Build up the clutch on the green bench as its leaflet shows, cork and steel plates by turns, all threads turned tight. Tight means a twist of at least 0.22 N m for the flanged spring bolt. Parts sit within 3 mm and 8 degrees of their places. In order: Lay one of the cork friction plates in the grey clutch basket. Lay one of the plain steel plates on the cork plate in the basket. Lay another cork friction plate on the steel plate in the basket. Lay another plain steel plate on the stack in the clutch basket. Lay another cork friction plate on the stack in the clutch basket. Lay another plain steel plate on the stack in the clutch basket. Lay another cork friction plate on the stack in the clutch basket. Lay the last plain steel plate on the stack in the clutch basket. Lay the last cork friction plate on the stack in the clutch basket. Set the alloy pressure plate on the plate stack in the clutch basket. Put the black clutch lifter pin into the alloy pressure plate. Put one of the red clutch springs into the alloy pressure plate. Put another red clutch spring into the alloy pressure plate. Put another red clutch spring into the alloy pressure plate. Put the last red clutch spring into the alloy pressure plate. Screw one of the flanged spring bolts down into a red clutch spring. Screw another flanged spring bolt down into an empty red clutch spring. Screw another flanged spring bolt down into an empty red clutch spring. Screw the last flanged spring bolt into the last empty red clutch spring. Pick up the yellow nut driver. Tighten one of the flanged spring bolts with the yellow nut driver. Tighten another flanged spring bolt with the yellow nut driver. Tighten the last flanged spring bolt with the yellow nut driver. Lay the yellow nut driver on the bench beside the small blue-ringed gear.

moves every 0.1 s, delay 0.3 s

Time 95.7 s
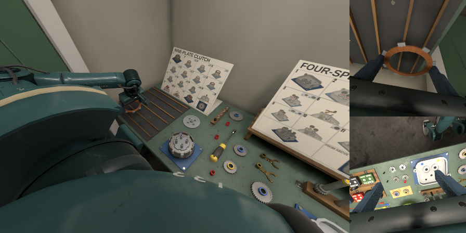C546 R611541178501600500428500570110e584500246 L445607368469590529431500428096e399541315 E544546

L541493466
L541493466
L541493467
Re500500500 L542493467500499500500e544493534
L542494466500497500500e552490534
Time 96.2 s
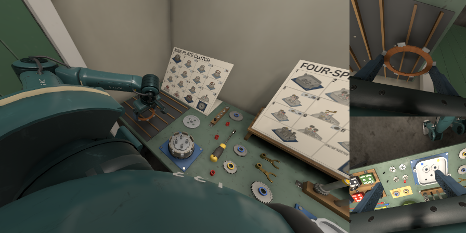C546 R611541178501600500428500569110e584500246 L467603350469590530431500428096e411539329 E544546

L541494466500493500500
L541497465499489499500
L541498465499485499500
L541500465500482500500
L539503465500481500500e564495508
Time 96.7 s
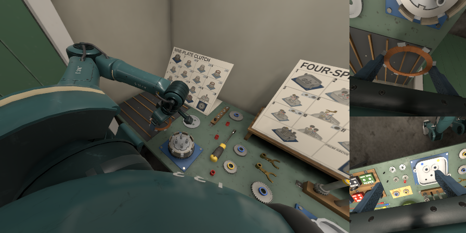C546 R611541178501600500428500570110e584500246 L489600332467590527438500422096e439536345 E544546

L535507468500482499500e556493502
L523514480500488499500e535499500
L510520492
L501515499
hold
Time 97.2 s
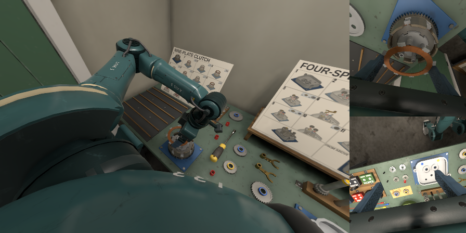C546 R611541178501600500428500569110e584500247 L508604316460590516464501407096e469535349 E544546

hold
L500500500500499500500
hold
hold
L500502500500501500500
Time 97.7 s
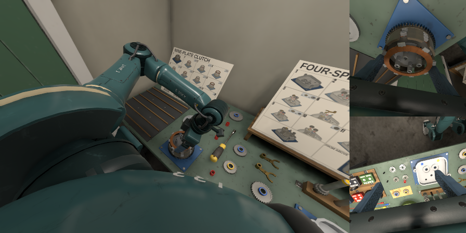C546 R611541178501600500428500569110e584500247 L508607316461591516464501407096e470537349 E544546

L500503500500501500510
L500503500500501500508
L501501500500500500500
hold
L500500500
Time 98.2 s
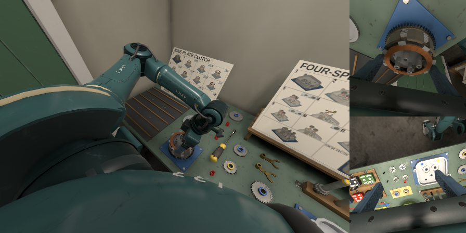C546 R611541178501600500428500570110e584500246 L508608316461591516464500407106e470537348 E544546

hold
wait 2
L502487505500500500503
L504477512
L509481527
L513494541
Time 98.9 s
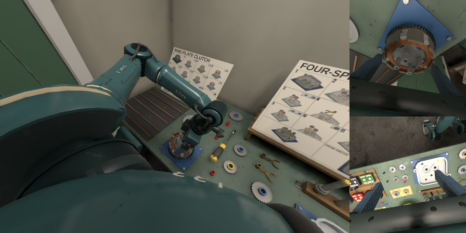C546 R611541178501600500428500570110e584500246 L508606317461591516464500407107e470537348 E544546

L516502549499500499500
L516506549498501496500
L517513546497501491500
L518521543495501486500
L518529539493502481500
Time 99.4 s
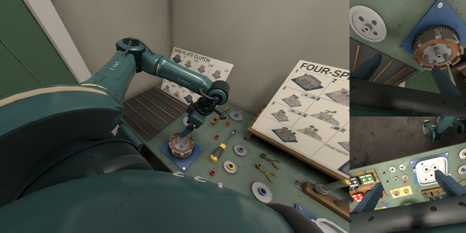C546 R611541178501600500428500569110e584500246 L515602337463592514464499407107e465535349 E544546

L517532535492503479500
L514529527493502481500
L511522519495501485500e489508499
L507512510497501491500
hold
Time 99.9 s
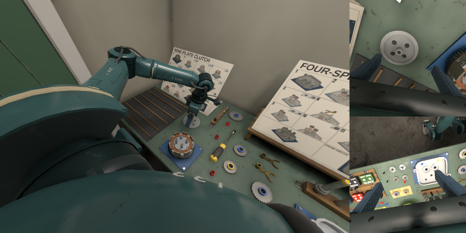C546 R611541178501600500428500570110e584500246 L523616356492600503461499408107e456542348 E544546

hold
hold
hold
hold
hold
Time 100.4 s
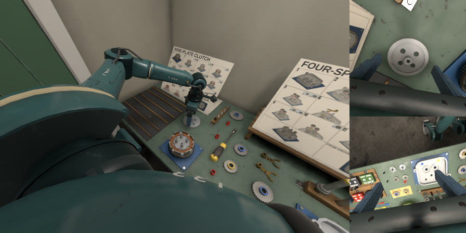C546 R611540178501600500428500569110e584499246 L525617359500600500460500408107e454541348 E544546

L499500499
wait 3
L500508501
L501516501
L501518500
L500513500
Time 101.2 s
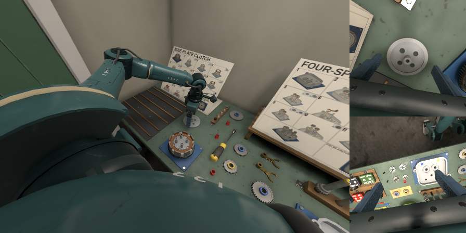C546 R611540178501600500428500569110e584499246 L525620359500600500460500408107e454541348 E544546

L500507500
hold
hold
L499500500500500500484
hold
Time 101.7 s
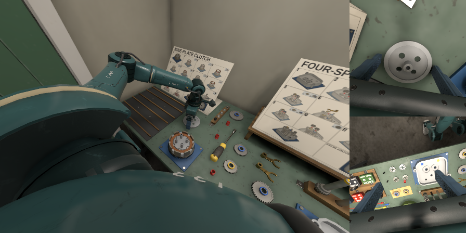C546 R611540178501600500428500569110e584499246 L525624359500600500460500408107e456544348 E544546

hold
hold
L500497500
L500484499500500500492
L499469495
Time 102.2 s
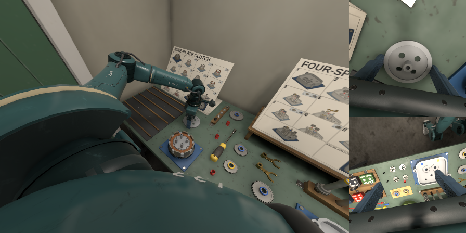C546 R611540178501600500428500569110e584499246 L525624359500600500460500408097e455544348 E544546

L495460485
L490459474
L486464465500501500500
L484472459500504500500
L482482454499508500500e484492495
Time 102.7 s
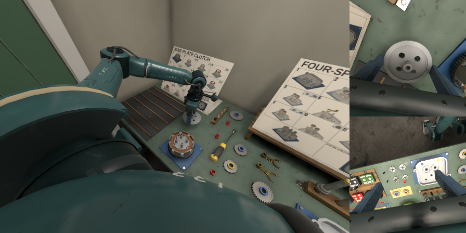C546 R611540178501600500428500569110e584499246 L523609353500600500460500408097e450538348 E544546

L481490452499512500500
L481497450499516501500
L482501451499517501500
L484503459499515500500
L488502469500512500500
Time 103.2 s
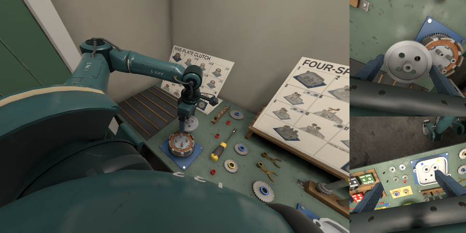C546 R611539178501600500428500569110e583499246 L513599329500600501445501417097e441534345 E544546

L493501483500507500500
L498501494
hold
hold
L500503500
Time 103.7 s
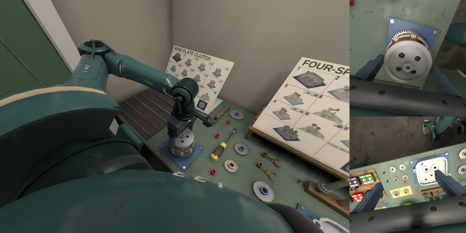C546 R611539178501600500428500569110e583499246 L508601316500600500431500428097e440535345 E544546

L500506500
L500509501
L501509501
L500509500
L500508500
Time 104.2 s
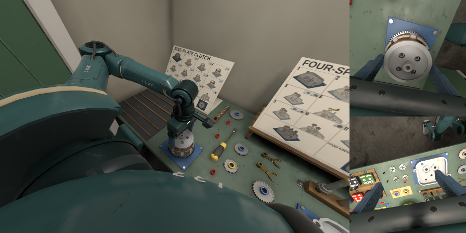C546 R611539178501600500428500569110e583499246 L508603316500600500431500427097e440536345 E544546

L500505500
L500502500
hold
hold
L500500500500500500510
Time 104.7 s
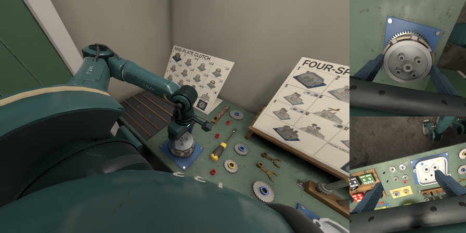C546 R611539178501600500428500569110e583499246 L508607316500600500431500427097e441538346 E544546

L500500500500500500507
hold
hold
L501498500500500500460
L505486504500500500460
L511476510500500500460
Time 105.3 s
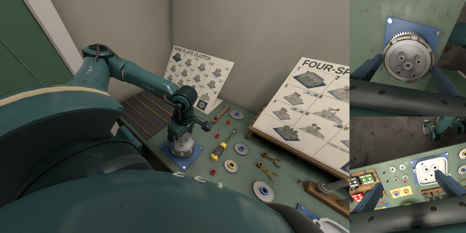C546 R611539178501600500428500569110e583499246 L508607316500600500431500427104e441538346 E544546

L524482521500500500460
L535494531500500500460
L541501536500498500462e534496506
L542504537500496500500
L542507536500491500500
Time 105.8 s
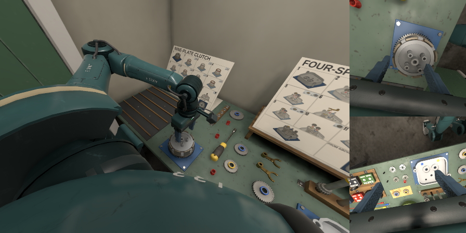C546 R611539178501600500428500569110e584499246 L516600322500600500431500427064e447535347 E544546

L541511535500486500500
L540515535500481500500
L540517535501477500500
L540519535501475499500
L539518534501476499500e541508494
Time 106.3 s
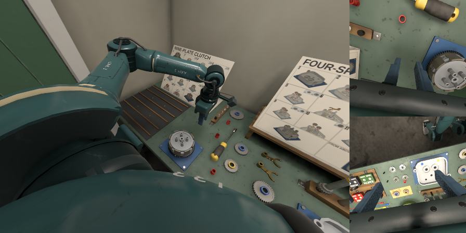C546 R611538178501600500428500569110e583498246 L537602341499600499443499418030e466536349 E544546

L532515529501479500500e535507492
L524512521501484500500
L513508511501491499500
hold
L500500501
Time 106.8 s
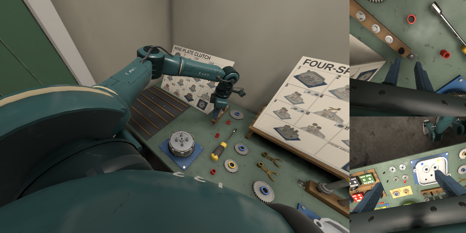C546 R611539178501600500428500570110e583499246 L556612357499600499480499402030e485542345 E544546

L499500501500500500500
L500500500
hold
hold
hold
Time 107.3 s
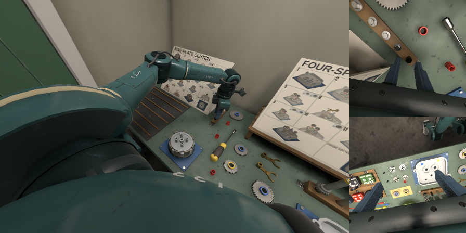C546 R611539178501600500428500569110e584499246 L558613359500600500485500401030e486542345 E544546

L499507499500500500496
L498513498
L498515498
L500511500
L500506500
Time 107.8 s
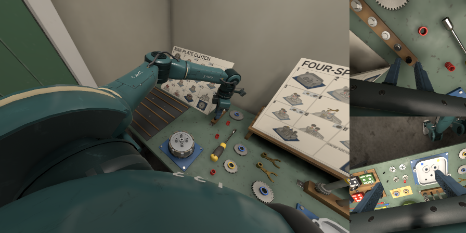C546 R611539178501600500428500569110e584499246 L558615359500600500485500401026e486544345 E544546

hold
hold
L500500500500500500484
hold
hold
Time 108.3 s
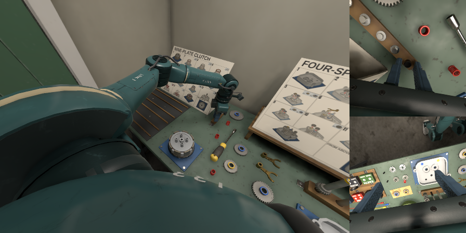C546 R611539178501600500428500569110e584499246 L558619359500600500485500401026e487545345 E544546

L500500500500500500494
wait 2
L500499500500500500504
L500492500
L500483500
L496472496
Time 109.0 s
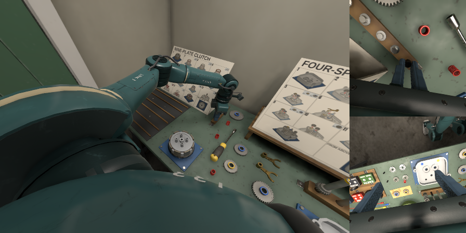C546 R611539178501600500428500569110e584499246 L558619359500600500485500401014e487545345 E544546

L490466491
L478468482
L468474473
L462481467
L460486465
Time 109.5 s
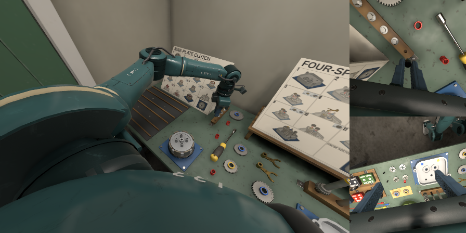C546 R611539178501600500428500569110e584499246 L553605355500600500485500401014e479538347 E544546

L459489464e461492501
L459489464e462492499
L458491464e465495497
L458494464e465499496
L458499464e466501495
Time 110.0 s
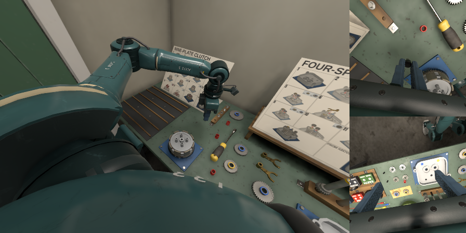C546 R611539178501600500428500569110e584499246 L533597337501600500485501401014e459533349 E544546

L460502465e468501494
L466504470
L474504478
L486503488
hold
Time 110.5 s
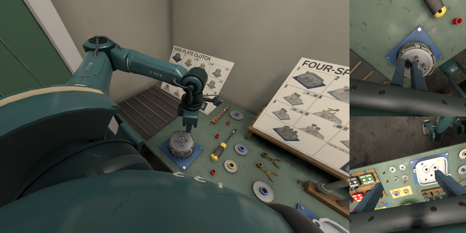C546 R611539178501600500428500569110e584499246 L511596318501600500485500401014e442533346 E544546

hold
hold
hold
L499504499
L499508499
